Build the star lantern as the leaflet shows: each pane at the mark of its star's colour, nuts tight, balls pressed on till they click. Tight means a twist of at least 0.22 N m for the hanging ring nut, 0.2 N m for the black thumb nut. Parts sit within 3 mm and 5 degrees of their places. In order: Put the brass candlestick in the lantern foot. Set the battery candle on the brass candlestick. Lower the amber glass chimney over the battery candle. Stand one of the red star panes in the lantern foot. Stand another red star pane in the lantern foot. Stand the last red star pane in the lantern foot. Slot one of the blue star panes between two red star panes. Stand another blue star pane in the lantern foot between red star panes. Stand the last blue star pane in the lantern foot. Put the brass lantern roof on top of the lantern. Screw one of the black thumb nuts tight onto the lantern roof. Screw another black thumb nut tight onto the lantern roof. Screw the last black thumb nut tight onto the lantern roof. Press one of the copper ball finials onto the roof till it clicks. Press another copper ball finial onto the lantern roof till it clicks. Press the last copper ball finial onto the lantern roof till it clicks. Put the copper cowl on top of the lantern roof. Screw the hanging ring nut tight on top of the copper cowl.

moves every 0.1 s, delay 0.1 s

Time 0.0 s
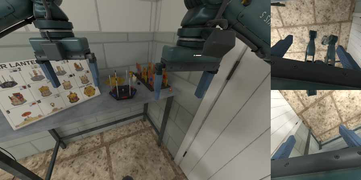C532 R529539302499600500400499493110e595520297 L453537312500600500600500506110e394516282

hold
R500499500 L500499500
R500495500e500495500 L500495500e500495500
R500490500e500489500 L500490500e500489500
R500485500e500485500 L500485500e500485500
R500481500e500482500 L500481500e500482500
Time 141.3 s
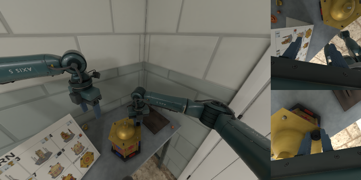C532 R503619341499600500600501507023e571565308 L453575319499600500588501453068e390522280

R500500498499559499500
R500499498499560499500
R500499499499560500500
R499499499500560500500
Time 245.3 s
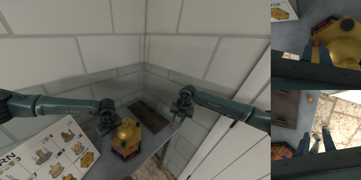C532 R562618344499600500590501457031e612561287 L467620322493599507574500567017e403544295

hold
hold
hold
L500503499
L500501500
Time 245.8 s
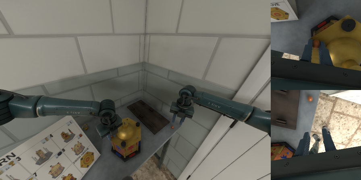C532 R562618344499600500590501457031e612561287 L467621322493599507574500567017e403544295

L500500500
hold
hold
R503506507500495500500 L500499500500500500514
R506514515500489500504 L500498500500500500511
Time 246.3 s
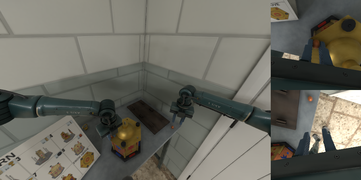C532 R562618344499600500590501457031e612561286 L467621322493600507574500567017e403544295

R509525523500484500500 L500490500e501491500
R511534529500480500500 L497481499
R512538532500478500500 L485474498499500500500
R511537530500479500500 L470471498
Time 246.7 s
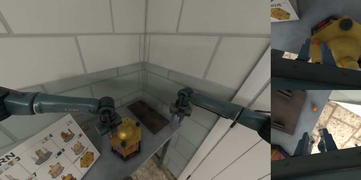C532 R566627353499600500598501478035e607564290 L466616321493599507575500567028e402540295

R507531520501486499500 L460470497498500499500
R503523509501493499503 L457470496498500498500
R501513503 L456470495
R500504501501499500495 L456470495498500499500
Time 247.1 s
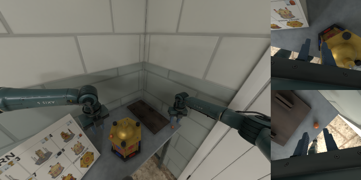C532 R569640362499600499600501500038e599569295 L451603320495600505574500567028e389535284

L455471495e474493466
L455471496498499499500e477494466
L456471496498499499500e481496468
L457471496498500499500e484499470
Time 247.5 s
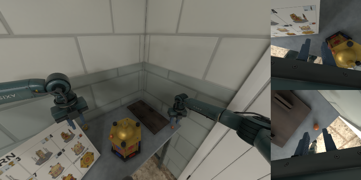C532 R569642362499600500600501501033e599570295 L432591318497600503574500567028e376533268

L458472496498500499500e488498474
L461474496
L470481497499500500500
L480487498499500500500
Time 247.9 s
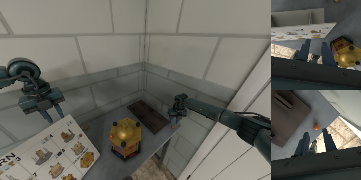C532 R569642362500600500600500500033e599570295 L414579316499600501574500567028e370532256

L490493499
hold
hold
hold
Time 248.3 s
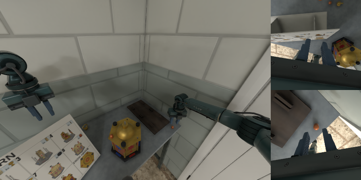C532 R569642362500600500600500500033e599570295 L409575315500600500574500567028e369532253

hold
R500508500
R501517499
R501522499500501500500
R500521500
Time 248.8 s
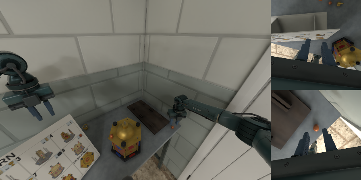C532 R569646362500600500600500500033e598571295 L409575315500600500574500567028e369532253

R499518500
R500515500
R500508500
hold
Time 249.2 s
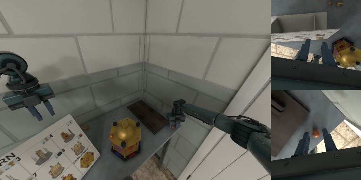C532 R569654362499600500600501499033e595575295 L409575315499600500574500567028e369532253

hold
R500500500500500500476
hold
R500500500
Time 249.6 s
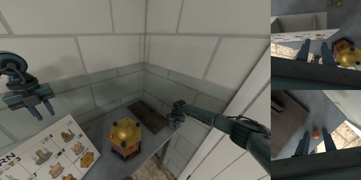C532 R569654362500600500600500500028e595575295 L409575315499600500574500567028e369532253

hold
hold
hold
R498489499
R493478496
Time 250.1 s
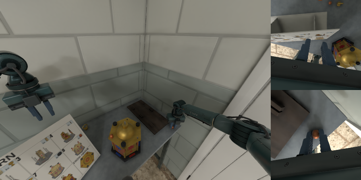C532 R569654362499600500600501500017e595575295 L409575315499600500574500567028e369532253

R480473488
R466474479
R458473474499501501500
R457473473
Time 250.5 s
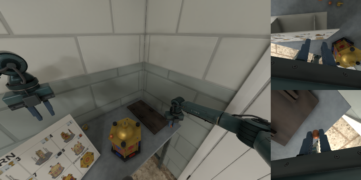C532 R561644357500600501600500500017e599571294 L409575315499600500574501567028e369532253

R456473473
R456473473500501500500
R455473474
R456473474499501500500e485493513
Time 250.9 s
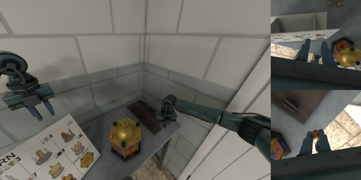C532 R542632345499600501600501498017e599569295 L409575315499600500574501567028e369532253

R456473474499501500500
R456472474
R457473474500501500500
R457473474
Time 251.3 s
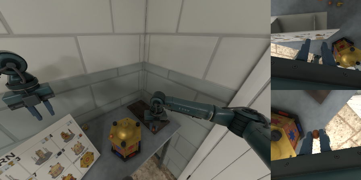C532 R523620334499600500600501497017e591566301 L409575315499600500574501567028e369532253

R458474475
R463479477499501500500
R475495485
R488509493500500501500
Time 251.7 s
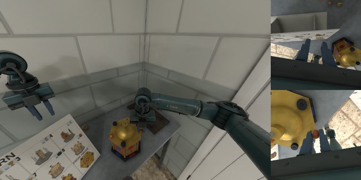C532 R505609323500600500600500496017e578564307 L409575315499600500574501567028e369532253

R497511498
hold
hold
hold
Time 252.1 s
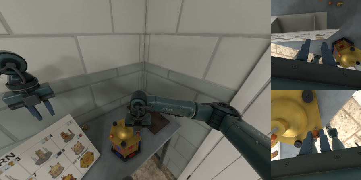C532 R502612321499600500600501495017e576566307 L409575315499600500574501567028e369532253

R500507500
R501513500500501499500
R501511501
hold
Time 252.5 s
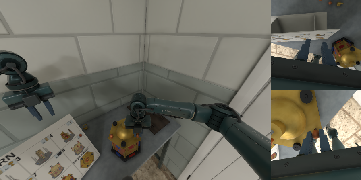C532 R502615321500600500600500495017e576567307 L409575315499600500574500567028e369532253

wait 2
R500501500
R499503499500500501500
R499504499
R500504500
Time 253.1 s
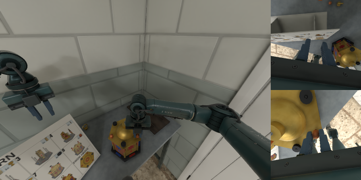C532 R502616321499600500600501495017e576568306 L409575315500600500574500567028e369532253

R500505500
R500505500
R500504500
R500502500
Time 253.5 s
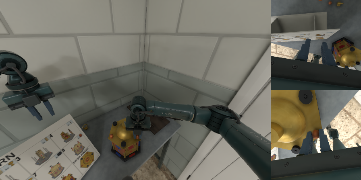C532 R502618321499600500600501495017e576569306 L409575315499600500574500567028e369532253

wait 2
R500502500
R500504500
R500507500
R500509500500499500500
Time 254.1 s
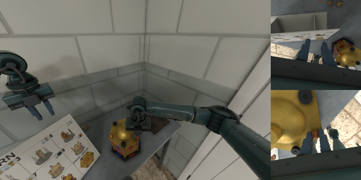C532 R502619322499600500600501495017e576569306 L409575315499600500574500567028e369532254

hold
R499506499500500500500
hold
hold
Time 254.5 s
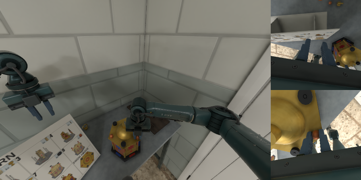C532 R502620322499600501600501495017e576570306 L409575315499600500574500567028e369532254

R499503499
R499501499
R499500499
R499499499
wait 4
R499498499
hold
hold
R500500500
hold
hold
hold
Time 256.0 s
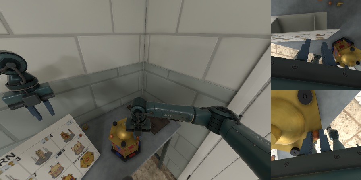C532 R502620322499600501600501495017e576570306 L409575315499600500574500567028e369532253

R500500500500500500514
R500500500500500500511
hold
hold
R500496500
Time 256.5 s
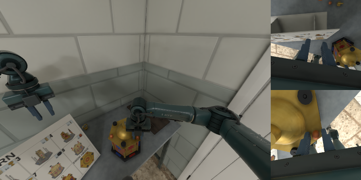C532 R502620322499600501600501495028e576570306 L409575315499600500574500567028e369532253

R500486500
R506479500501495500500
R520477501502484500500
R534478503503475500504
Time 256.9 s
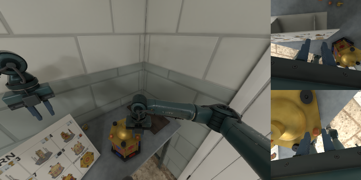C532 R503615321499600501600501498028e577567306 L409575315500600500574500567028e369532253

R542479504503469501500
R545480503503466501500
R545480503503464501500
R545480503503464502500
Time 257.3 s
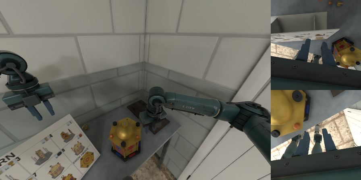C532 R520606323496600505591501541032e594560301 L409575315500600500574500567028e369532253

R544481503503465503500
R545481503503465503500
R545480503502464503500
R544480502501465503500
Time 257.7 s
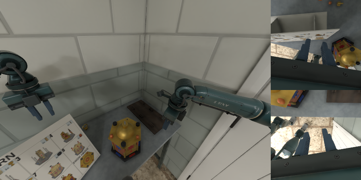C532 R539597324489599507558501581032e612555287 L409575315500600500574500567028e369532253

R541482502501467503500
R535485501501471503500
R526489501500479503500
R517493501500486502500
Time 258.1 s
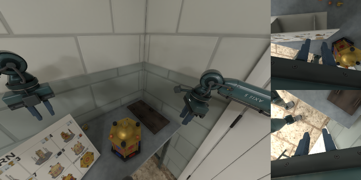C532 R557589325481598502513500599032e622551274 L409575315500600500574500567028e369532253

R508497501
hold
R500500500
hold
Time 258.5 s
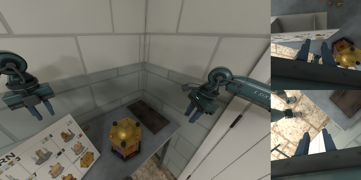C532 R562587325479598500501500600032e624550272 L409575315500600500574500567028e369532253

B500501502
B500503508
B501507519
B502511531
B502515542
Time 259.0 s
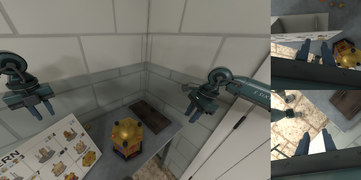C532 R562587325479598500501500600032e623550272 L409575315499600500574501567028e369532254

B502518552
B502521560
B502524567
B502526572
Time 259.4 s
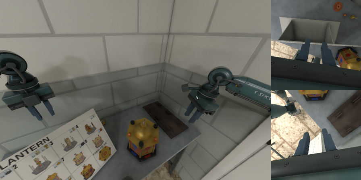C532 R562587325479598500501500600032e624550272 L409575315499600500574501567028e369532253

B502527576
B502527578
B502527578
B502527576
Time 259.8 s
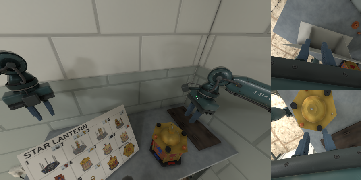C532 R562587325479598500501500600032e624550272 L409575315500600500574500567028e369532253

B502526573
B502524567
B502521560
B502518553
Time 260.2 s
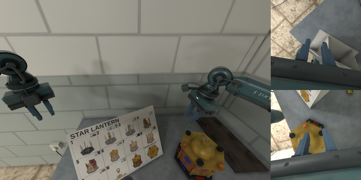C532 R562587325480598500501500600032e624550272 L409575315500600500574500567028e370532253

B502515543
B501511532
B501507521
B501503510
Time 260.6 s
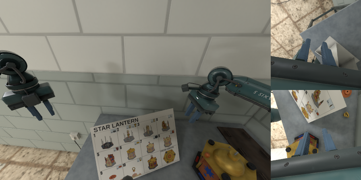C532 R562587325480598500501500600032e624550272 L409575315500600500574500567028e370532253

hold
hold
L500500500
hold
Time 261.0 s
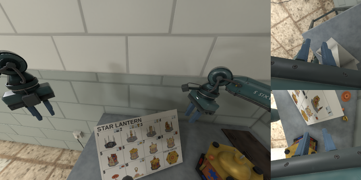C532 R562587325479598500501500600032e624550272 L409575315500600500574500567028e369532253

hold
hold
R500489502
R499478506
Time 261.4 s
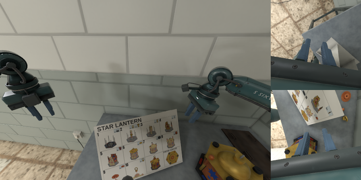C532 R562587325479598500501500600032e624550272 L409575315499600500574500567028e369532253

R497473518
R495477532
R493486545500499499500
R492496553
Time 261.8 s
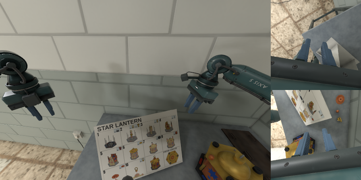C532 R561577333479598500501500600032e619548280 L409575315499600500574500567028e369532254

R491504555
R492510553
R493521544
R495533534502499499500
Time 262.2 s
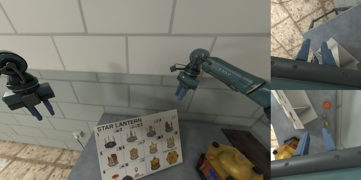C532 R557577355480598499500501600032e605548295 L409575315499600500574501567028e369532253

R497542521
R499546510501500500500
R500548503
R500547500
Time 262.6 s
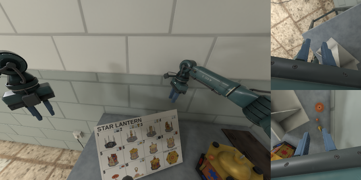C532 R555594365480598499499501600032e599553299 L409575315499600500574500567028e369532253

R501546499
R500546499
R500545500
R500546500
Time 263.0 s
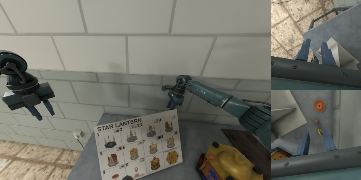C532 R555614365480598499499500600032e599562297 L409575315499600500574500567028e369532253

R500545500
R500543500
R500535500
R500526500
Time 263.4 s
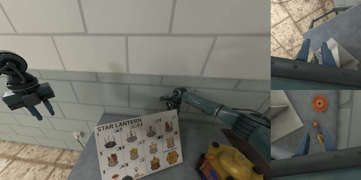C532 R555634365480598500500500600032e596570297 L409575315499600500574500567028e369532253

R500513500
hold
hold
hold
hold
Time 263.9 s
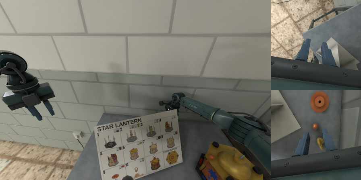C532 R555641365480598500500500600032e594572297 L409575315499600500574500567028e369532253

R499508499
R497517499500499500500
R495522499
R495521500
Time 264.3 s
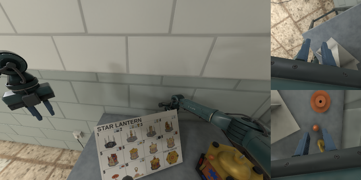C532 R555645365480598500499500600032e593574297 L409575315499600500574500567028e369532253

R496518500
R497515500
R499509500
hold
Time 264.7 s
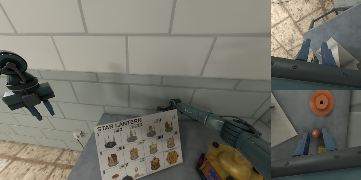C532 R553653365480598499499500600032e589577297 L409575315499600500574500567028e369532253

hold
R500499500500500500476
hold
hold
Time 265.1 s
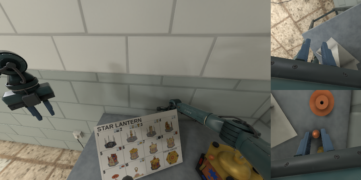C532 R553653365480598500499500600022e589578297 L409575315499600500574500567028e369532253

R500500500
hold
hold
R500489500
R501477499
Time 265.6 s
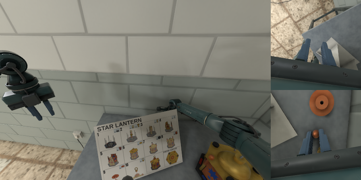C532 R553653365480598499499500600017e589578297 L409575315499600500574500567028e369532253

R507465494500502500500
R514459487500504500500
R523462479500507501500
R530469471499509501500
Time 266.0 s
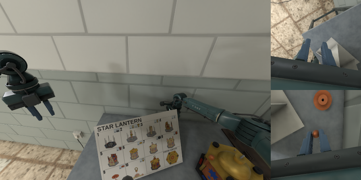C532 R557637361480598502503499600017e598572294 L409575315500600500574500567028e369532253

R535474466499510500500
R536475465499510500500
R536476465499510501500
R537476465499511501500
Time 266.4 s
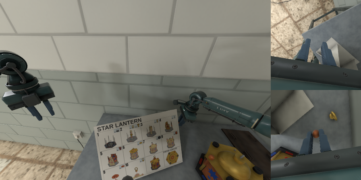C532 R572625347481598504518499598017e616565280 L409575315500600500574500567028e369532253

R538477465499511500500
R537477466499510500500
R537477466499510500500
R537476465499509500500
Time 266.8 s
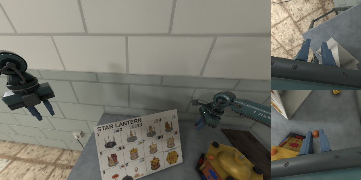C532 R588615332481598507533500594017e628555262 L409575315500600500574500567028e369532253

R537476465499506500500
R537477465500504500500
R538478466500503500500
R536482467e500479460
